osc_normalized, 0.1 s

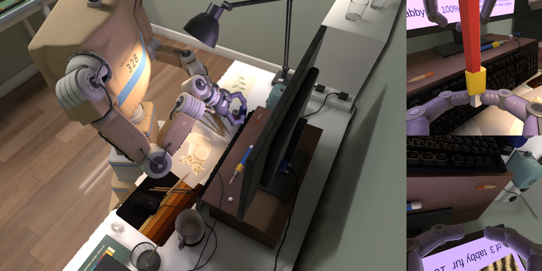R 484 -107 236, 76 11 -64, 17 91 37, 22, tips 0 -19 130, 0 19 131. L 402 -39 165, 50 -83 -24, -87 -50 -7, 9, tips 0 14 130, 0 -11 131. Base. Camera 373 -811 1020, -4 61 -79, 100 3 -3

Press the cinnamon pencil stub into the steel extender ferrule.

[0.050, 0.026, -0.033, -0.109, 0.035, 0.136, 0.65, 0.000, 0.000, 0.000, 0.000, 0.000, 0.000, 0.000, 0.000, 0.000, 0.000, 0.000, 0.000, 1.00, 0.000, 0.000, 0.000, 0.000, 0.000, 0.000, 0.000, 0.000, 0.000]
